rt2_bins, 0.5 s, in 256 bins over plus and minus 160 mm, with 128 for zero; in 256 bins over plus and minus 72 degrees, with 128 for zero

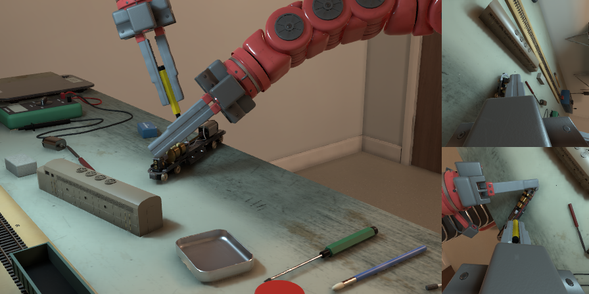R 591 -254 949, -14 29 -94, 80 -53 -29, 10. L 654 -185 899, 79 -22 -57, 44 -45 78, 0. Camera 991 447 1140, -54 -78 -32, -82 58 -3

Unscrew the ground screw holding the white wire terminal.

0 127 129 126 130 125 137 253 128 128 128 128 128 128 255
